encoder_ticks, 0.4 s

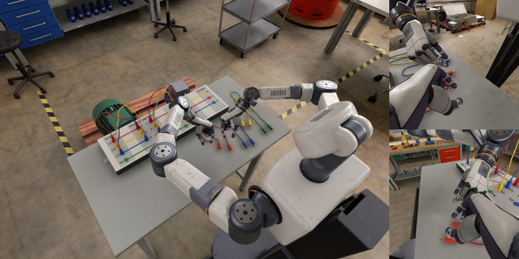R joints 69 52 -83 105 121 -51 -10, 431 -77 99, -53 36 -77, 55 84 1, 13, tips 14 27 125, 15 67 126, 6 43 74, -10 40 66, -21 39 59. L joints 79 14 -94 60 133 -93 -56, 470 25 83, -56 21 -80, 37 93 -1, 13, tips 15 -27 124, 15 -67 125, 7 -44 75, -10 -40 66, -21 -39 60. Torso joints 707. Base. Camera 12 460 1043, 46 -36 -81, -59 -81 2
2829,2644,1104,3241,3421,1469,1938,13,14,27,125,15,67,126,6,43,74,-10,40,66,-21,39,59,2947,2208,983,2727,3557,988,1413,13,15,-27,124,15,-67,125,7,-44,75,-10,-40,66,-21,-39,60,707,0,0,2048

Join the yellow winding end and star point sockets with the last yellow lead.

2829,2643,1104,3242,3419,1471,1940,13,15,27,125,15,66,125,6,43,74,-10,40,65,-21,39,59,2947,2210,983,2730,3557,989,1413,14,15,-27,124,16,-67,126,7,-44,74,-10,-40,66,-21,-39,60,707,1,-119,2046
